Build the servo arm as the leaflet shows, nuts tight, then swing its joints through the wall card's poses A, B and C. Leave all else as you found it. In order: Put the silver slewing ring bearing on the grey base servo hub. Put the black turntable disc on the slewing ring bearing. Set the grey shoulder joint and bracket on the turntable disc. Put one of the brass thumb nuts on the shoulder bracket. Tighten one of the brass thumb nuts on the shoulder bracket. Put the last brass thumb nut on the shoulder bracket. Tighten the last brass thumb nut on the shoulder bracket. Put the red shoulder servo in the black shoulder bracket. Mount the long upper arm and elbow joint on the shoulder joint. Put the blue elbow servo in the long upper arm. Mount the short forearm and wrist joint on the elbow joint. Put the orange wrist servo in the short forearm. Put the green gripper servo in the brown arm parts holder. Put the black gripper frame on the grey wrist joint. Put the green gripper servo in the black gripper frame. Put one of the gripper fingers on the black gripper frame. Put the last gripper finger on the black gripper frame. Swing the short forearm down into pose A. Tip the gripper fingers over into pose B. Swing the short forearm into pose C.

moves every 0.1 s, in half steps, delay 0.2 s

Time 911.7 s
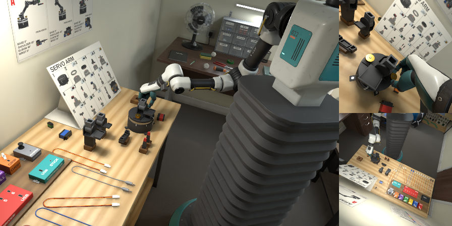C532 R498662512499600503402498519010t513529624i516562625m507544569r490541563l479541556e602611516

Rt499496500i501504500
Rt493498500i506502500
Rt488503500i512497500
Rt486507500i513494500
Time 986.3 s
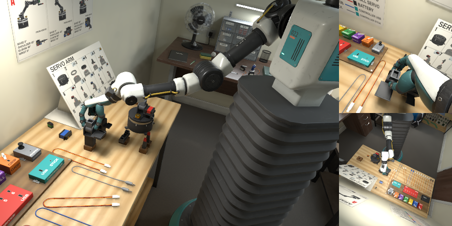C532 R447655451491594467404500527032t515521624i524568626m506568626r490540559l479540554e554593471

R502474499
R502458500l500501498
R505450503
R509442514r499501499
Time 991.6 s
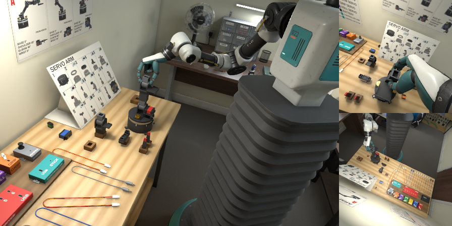C532 R494624501489594467405499531032t516521624i525568626m507568625r490543556l478542551e597600537

hold
hold
hold
hold
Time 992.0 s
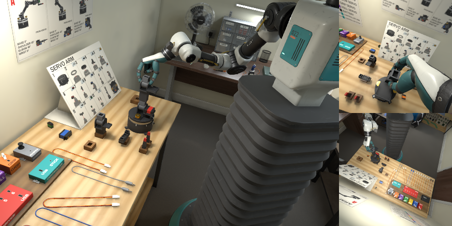C532 R494624501489594467405500531033t516521625i524568626m506568626r490543556l478542551e597599538

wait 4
Rt502518496i498491497m499492497
Rt499500500i500499500m500499500
Rt500498500i500502500m500502500
Rt500496500i500504500m500504500
Rt500492500i500512500m500510500r500499502l500499501
Rt500489500i500514500m500513500r500497503l501498505
Rt500494500i500509500m500509500r500498506l500499503
Rt500499500r500499504l501499505
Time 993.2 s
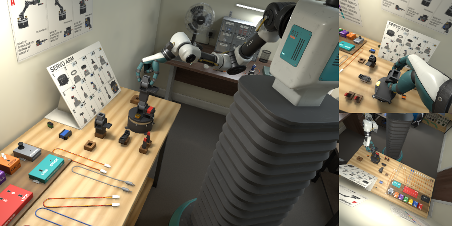C532 R494624501489594467405500531052t515512625i524580626m506578626r490541558l478541553e597599537

Rl501499504
Rr500500502
Rr500500502l500500502
Rr500500502l500500502
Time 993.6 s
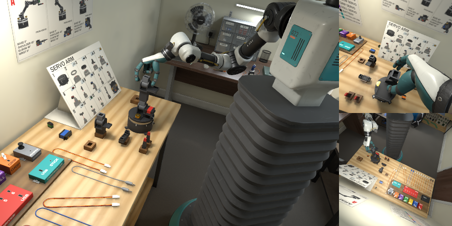C532 R494624501489594467405499531057t515511625i524583626m506582626r490540562l479539558e597599537

Rr500500502
Rr500500502
Rr500500502
R500494498
R501480496
R501468496
R501466496
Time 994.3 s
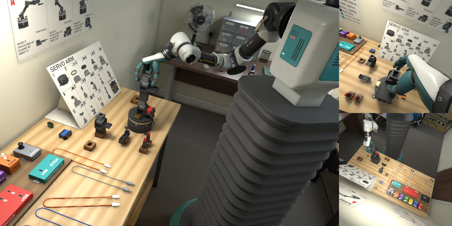C532 R494623501489594467405499531057t515511625i524583626m506582626r490540566l479539560e596599538

R500472498
hold
R500492498
hold
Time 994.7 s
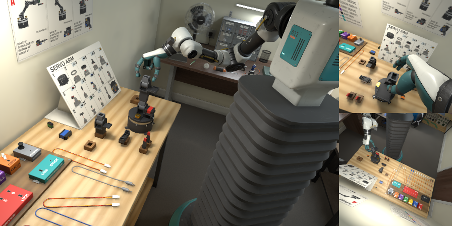C532 R494618501489594467405499531057t515511625i524583626m506582626r490540566l479539560e594596541

hold
hold
B502500503
B506501511
B513501522
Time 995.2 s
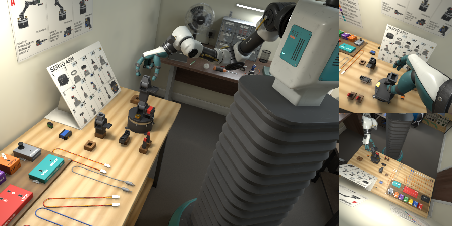C532 R494617501489594467405499531057t515511625i524583626m506582626r490540566l479539560e594596541

B520502534
B526503545
B532504556
B537505564
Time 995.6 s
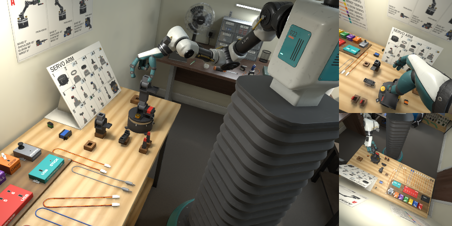C532 R486617490491594466403499523057t515511625i524583626m506582626r490540566l479539560e578596535

B541506572
R499498494 B543507576
B545507579
B546508581
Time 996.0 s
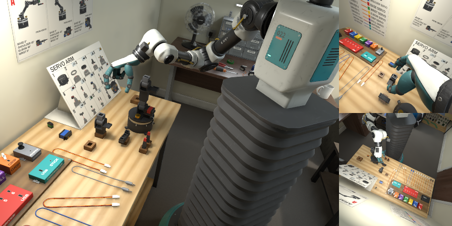C532 R465617455498594466400500504057t515511625i524583626m506582626r490540566l479539560e547596517

B545507579
B544507578
B541506573
B537506566
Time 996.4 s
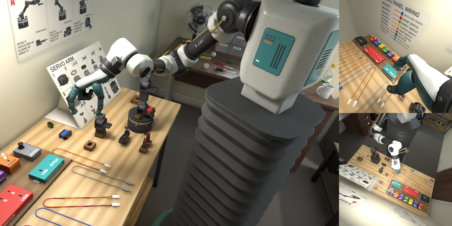C532 R450617408506594466402500481057t515511625i524583626m506582626r490540566l479539560e515596488

B533504558
B528503549
B522503538
R503496503500500500500 B515502527
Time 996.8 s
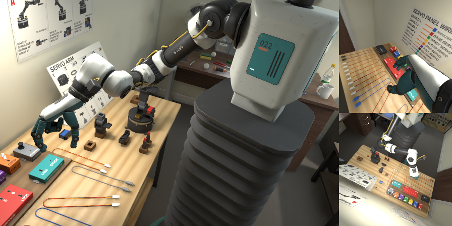C532 R446617370512594468407500463057t515511625i524583626m506582626r490540566l479539560e497596462

B508501515
hold
R503496505
hold
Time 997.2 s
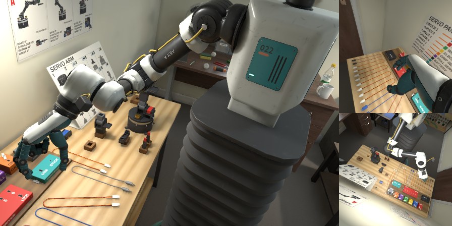C532 R447618355515594469410500457057t515511625i524583626m506582626r490540566l479539560e492596454

hold
hold
R498504508500508500500
R494510523502516500500
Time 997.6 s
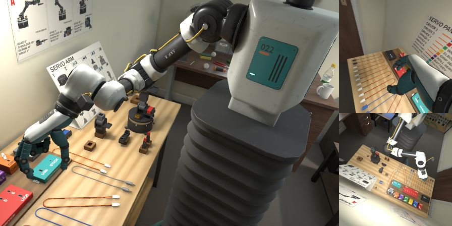C532 R447617357515594469410500457057t515511625i524583626m506582626r490540566l479539560e492596454

R491518545502526499500
R488522557502534499500
R487526565502538499500
R485526562502538499500
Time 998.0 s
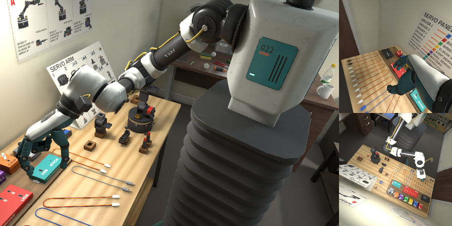C532 R445620363511594468405501469057t515511625i524583626m506582626r490540566l479539560e492592462

R483528562502540499500
R480530559502540499500
R476534558505540497500
R472534555505540497500
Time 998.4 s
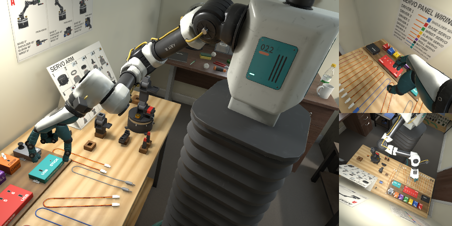C532 R441627378502594467400502499057t515511625i524583626m506582626r490540566l479539560e491585470

R469536552502540499500
R468536550502540499500
R466534547504540499500
R465534545504540499500
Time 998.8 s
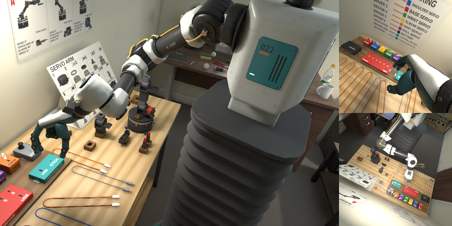C532 R435635389495595469404504527057t515511625i524583626m506582626r490540566l479539560e493585472

R462534546502540499500
R462534548502540499500
R463532551502540499500
R467530552505540497500
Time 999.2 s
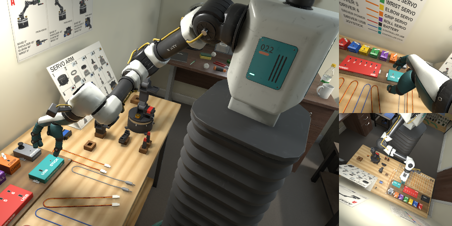C532 R428641398489596473413504550057t515511625i524583626m506582626r490540566l479539560e494588469

R468526556504538499500
R472524559504538499500
R475524562502540499500
R479520561502540499500
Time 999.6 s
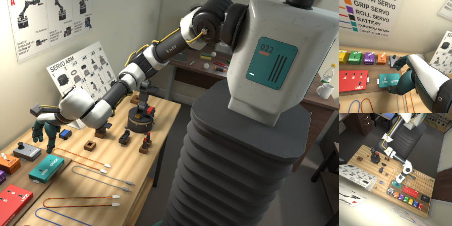C532 R421648409484596478430504571057t515511625i524583626m506582626r490540566l479539560e493589467

R483518564502540499500
R485518564502540499500
R488518567503540497500
R490516568505540497500
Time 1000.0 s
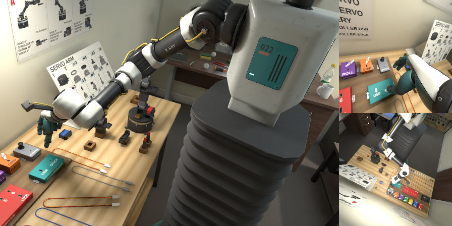C532 R416653425480597485456504590057t515511625i524583626m506582626r490540566l479539560e491587467

R494514568505540497500
R496512569504540499500
R498512567502538499500
R499514566502538499500
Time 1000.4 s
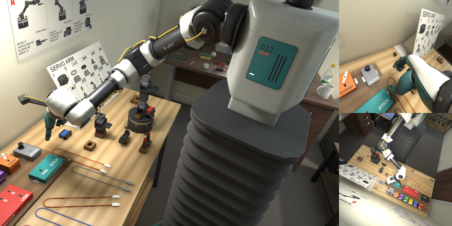C532 R415656437479597493479503598057t515511625i524583626m506582626r490540566l479539560e488585468

R500516568502540499500
R503520564502538499500
R504528554502534499500
R505538538502528499500
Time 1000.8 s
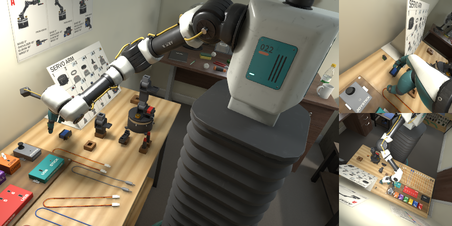C532 R414661453479598501509502600057t515511625i524583626m506582626r490540566l479539560e486583467

R504542517502516499500
R503538503
R502522499
R502506499
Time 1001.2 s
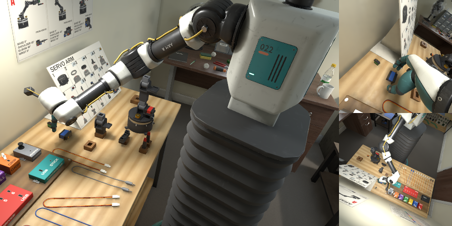C532 R415669459480598504522500597057t515511625i524583626m506582626r490540566l479539560e488590460

hold
hold
hold
hold
hold
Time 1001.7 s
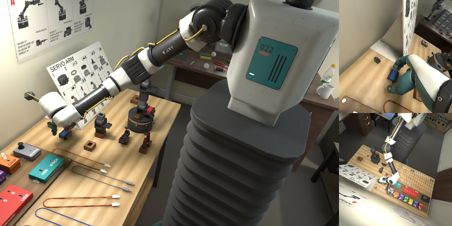C532 R415671459480598504522500598057t515511625i524583626m506582626r490540566l479539560e488591459

hold
R500474498
R500454498
R500452500503492497500
R502466500504482493500
R504480499507472489500
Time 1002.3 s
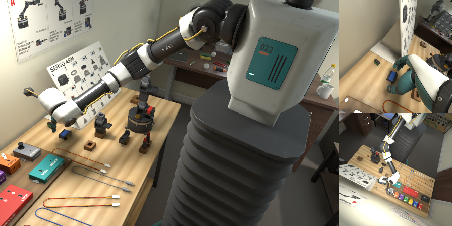C532 R415665459480598505520499598057t515511625i524583626m506582626r490540566l479539560e487586464

R504488499507466487500
R506494499507464487500
R506496499509462488500
R507498498509462488500
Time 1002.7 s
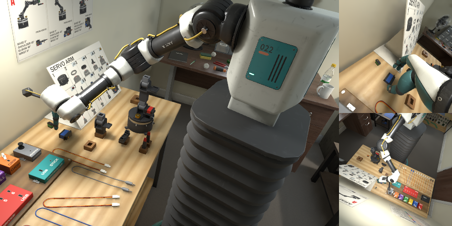C532 R416662459487599505498494600057t515511625i524583626m506582626r490540566l479539560e487583468

R507498498509462488500
R506498499507462487500
R506500499507462487500
R504500499509464488500
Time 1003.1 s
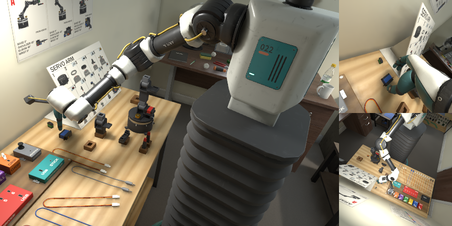C532 R417663459495599509471490595057t515511625i524583626m506582626r490540566l479539560e489582471

R506502499509464488500
R504500501507462487500
R503500503507462487500
R501500502509462488500
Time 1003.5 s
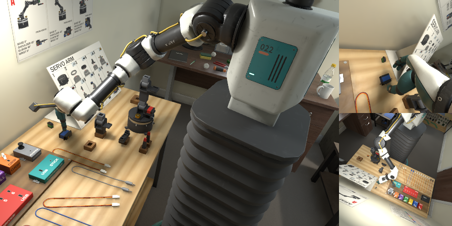C532 R418664459501599514446489584057t515511625i524583626m506582626r490540566l479539560e490581474

R501500502509462488500
R499500504509462488500
R499500504507464487500
R500500502507464487500
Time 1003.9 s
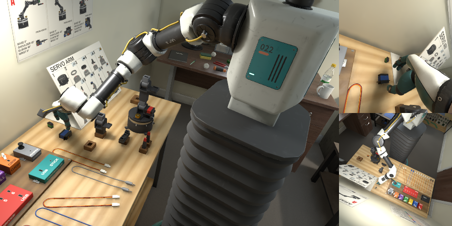C532 R418664461505598520425490566057t515511625i524583626m506582626r490540566l479539560e491578478

R500500502509462488500
R500500502509462488500
R500502502509464488500
R500506500507468487500
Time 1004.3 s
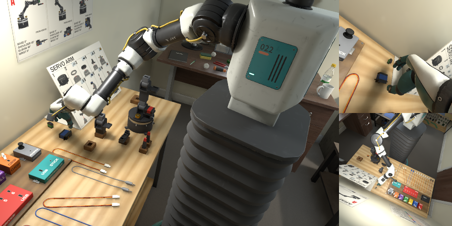C532 R418665462508596528410495544057t515511625i524583626m506582626r490540566l479539560e490574480

R500514500507472489500
R500526500503484495500
R500534498
R503524497
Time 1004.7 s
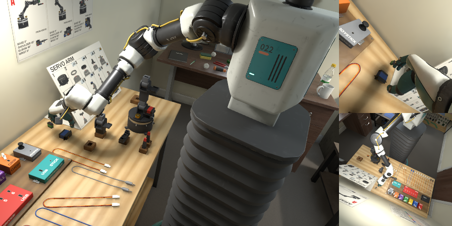C532 R418669463509594533403500526057t515511625i524583626m506582626r490540566l479539560e492576480

hold
hold
hold
Rt500499500i499501500m500500499
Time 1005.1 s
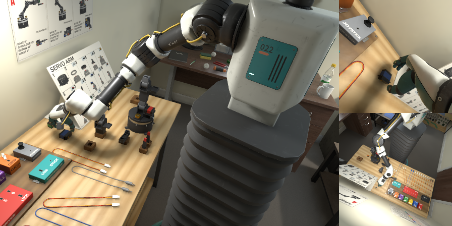C532 R418672462509594533403500526057t515511625i524583626m506582626r490540566l479539560e495581478

Rt499495501i497507501m499489496
Rt500486500i495515500m498473481
Rt500481499i494519498m499467464
Rt500483498i494515497m501475461
Rm501488473
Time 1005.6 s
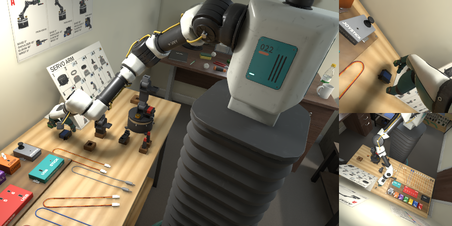C532 R418672462509594533403500526064t515498625i519598626m505555605r490540566l479539560e494581478

Rm501496488
Rm500499493
Rm500500495
R500500498500498500500t500507501i499495501
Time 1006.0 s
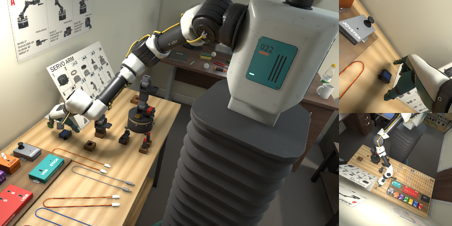C532 R418672462509594533403500526072t515488623i516606624m506543576r490540566l479539560e494581478

R500506498
R502510499t500514501i500486501
R500512498t500509502i500489502m500500499r500500499l500500499
R500516498t500504500i500495500m501500500r501500500
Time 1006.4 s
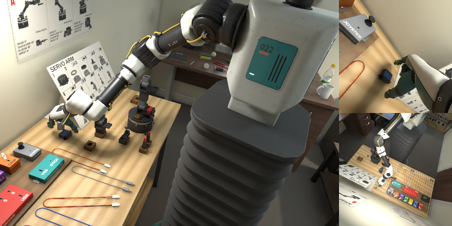C532 R418673462509594533403500525059t515497624i515598625m506543574r490540566l479539560e495583477

R500524498500498500500t500510500i500489500r500500501
R502528499t500507499i500491499m500500501r500500501l501500500
R502530499t500509500i500497500
R502524499t500508500i500493500m500500499r500500499
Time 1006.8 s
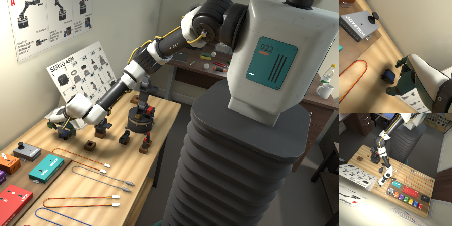C532 R418678463509594533403500524041t515508625i515584626m507543574r490540567l479539559e498588473

Rt500502500i500497500m500501500
Rt500506499i501490499m500500499
R500496498t500499500i500501500m500500501
Rt500509500i500489500
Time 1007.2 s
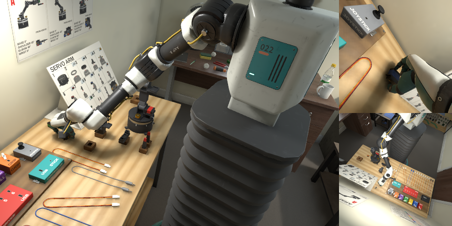C532 R418682463508594533403500524032t515514625i515579625m506544574r490540566l479539559e499591471

Rt500510500i500489500
Rt500511500i500488500
Rt500508500i500492500
Rt501510498i501488497m500500498r500500499l500500499
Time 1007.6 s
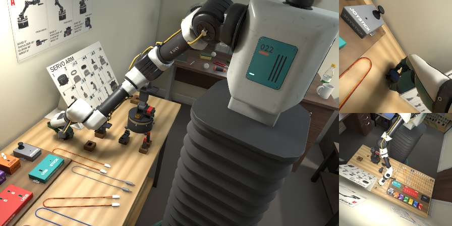C532 R418682463508594533403500524020t515521625i515570626m506543575r490540566l479539559e499591470

Rt502522493i503477492m500500497r500500497l500500497
Rt504532488i506468486m500500497
Ri505470488m500500497r500500497l500500497
Rt503535488i506469487m500500497r500500497
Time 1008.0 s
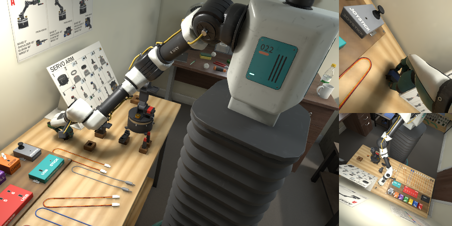C532 R418682463508594533403500524019t515522624i515567625m507544572r490540563l479539556e499591470

R501494496m500500497r500500497l501501498
R501486496t507534488i498468486m500500497r500500497l501501498
R499470498
R499462496i506469487m500500497r500501497l500500498
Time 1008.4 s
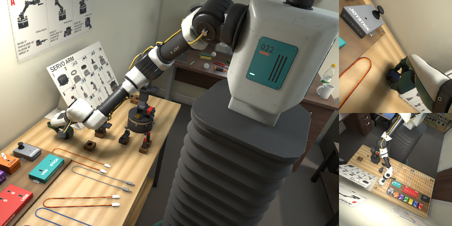C532 R418681463508594533403500524019t513522624i515567625m507544568r491540560l479540554e499590471

R498466489
R494476472m500500497l500501498
R490488456
R489496452t503534488m500501498r499501499l500501499
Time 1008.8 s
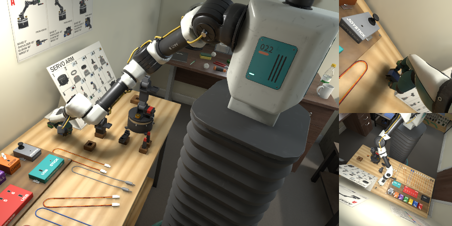C532 R417675461508594533403500524019t516522624i515567625m507544565r491541557l479541552e496586474

R490502463
R493512478
R496518489r500502499
R501514496
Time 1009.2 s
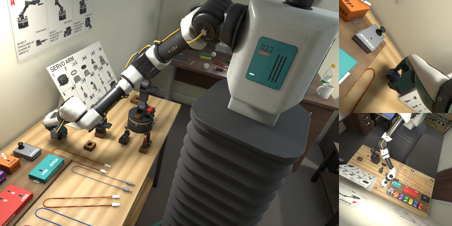C532 R414677453509594533403500524019t516522624i515567625m507545563r490542556l478542551e496591468

hold
hold
hold
R500498500
R500502500500500498500t502534488
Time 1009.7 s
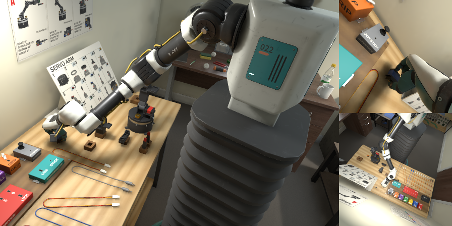C532 R414679453508594533403500524019t516522624i515567625m507545563r490543556l478542551e497593466

R500506498
R500506498
R500506498500498498500
R502506500
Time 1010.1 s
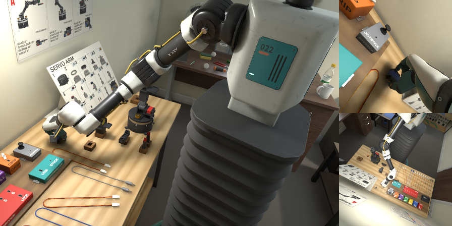C532 R414680453509594533403501524019t515522624i515567625m507545563r490543556l478542551e497594464

R502506500
R502506500502498499500
R500504498
R502496499500500500500
